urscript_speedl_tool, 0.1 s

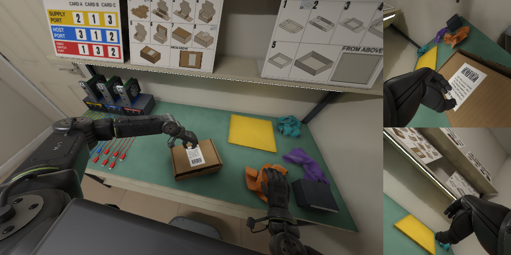R 273 485 164, 18 64 75, 15 -77 62, 40, tips 12 12 105, 18 65 105, 4 65 106, -10 66 102, -23 68 92. L -12 581 353, -6 100 -1, -99 -6 -12, 19, tips 13 -24 104, 18 -55 105, 4 -56 105, -11 -61 102, -23 -59 92. Base. Head 13 50. Camera 697, 0 77 64, 100 0 0

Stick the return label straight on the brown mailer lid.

speedl(in_tool([0.000, 0.000, 0.000, 0.00, 0.00, 0.00]), a=5) # right
rq_move(128) # right
set_thumb([0.000, 0.000, 0.000]) # right
set_index([0.000, 0.000, 0.000]) # right
set_middle([0.000, 0.000, 0.000]) # right
set_ring([0.000, 0.000, 0.000]) # right
set_little([0.000, 0.000, 0.000]) # right
speedl(in_tool([0.074, -0.018, 0.000, -0.16, 0.05, -0.62]), a=5) # left
rq_move(191) # left
set_thumb([0.000, 0.000, 0.000]) # left
set_index([0.000, 0.000, 0.000]) # left
set_middle([0.000, 0.000, 0.000]) # left
set_ring([0.000, 0.000, 0.000]) # left
set_little([0.000, 0.000, 0.000]) # left
set_base([0.000, 0.000, 0.00])
set_head([0.00, 0.00])
